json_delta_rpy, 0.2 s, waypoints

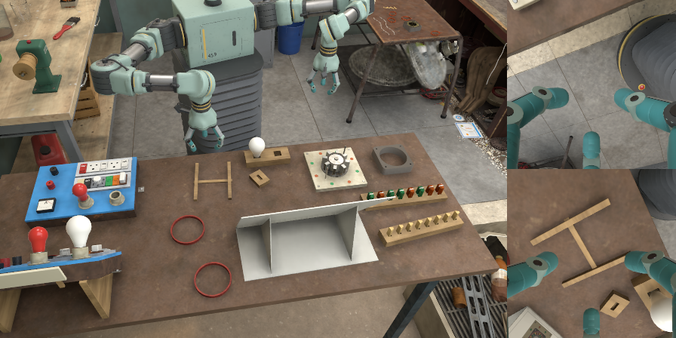R 471 -204 971, 0 -1 -100, -22 98 -1, 71, tips 0 -44 147, 38 21 147, -38 22 146. L 393 292 1005, -1 1 -100, -10 -100 -1, 50, tips 0 33 147, 29 -16 147, -28 -16 146. Base. Camera 1442 -453 1903, -62 28 -73, 40 92 1

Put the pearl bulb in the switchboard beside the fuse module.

{"right": {"position": {"x": -1.2, "y": 88.9, "z": -0.8}, "rotation": {"roll": 0.4, "pitch": -0.2, "yaw": 15.5}, "grip": 0.51, "thumb": {"thumb_x": 0.0, "thumb_y": -0.2, "thumb_z": 0.0}, "index": {"index_x": 0.4, "index_y": 0.1, "index_z": 0.0}, "middle": {"middle_x": -0.3, "middle_y": 0.1, "middle_z": 0.4}}, "left": {"position": {"x": 0.1, "y": 0.4, "z": -0.2}, "rotation": {"roll": 0.2, "pitch": -0.1, "yaw": -0.1}, "thumb": {"thumb_x": 0.0, "thumb_y": -0.1, "thumb_z": 0.2}, "index": {"index_x": -0.6, "index_y": 0.4, "index_z": -0.2}, "middle": {"middle_x": 0.2, "middle_y": 0.1, "middle_z": 0.6}}, "base": {"forward": -0.1, "left": -0.3, "turn_left": 0.0}}
